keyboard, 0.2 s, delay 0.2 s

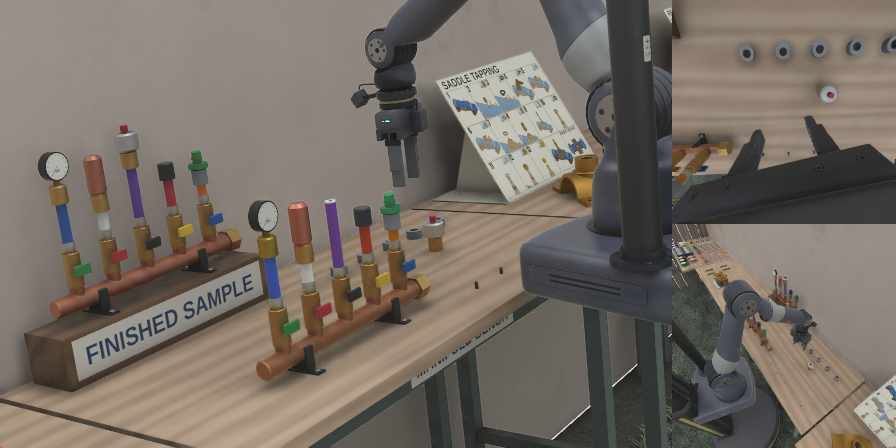R 73 396 1893, 0 100 -1, 41 0 91, 60. Base. Camera 562, -3 24 97, 99 13 0

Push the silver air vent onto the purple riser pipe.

> d15 f24 w32 e4
